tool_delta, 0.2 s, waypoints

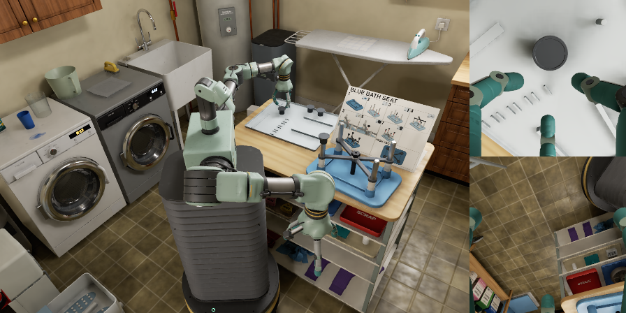R 151 840 600, 0 100 0, 1 0 100, 142, tips 0 -82 147, 71 41 147, -71 41 147. L 193 1017 1714, -1 100 -1, 66 1 76, 58, tips 0 37 146, 32 -19 146, -32 -19 146. Base. Camera 1952, -6 63 78, 100 9 0

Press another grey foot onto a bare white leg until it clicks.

R500500500500500500500 L526519516499501500500t500501500i500500500m500500500 B500500500
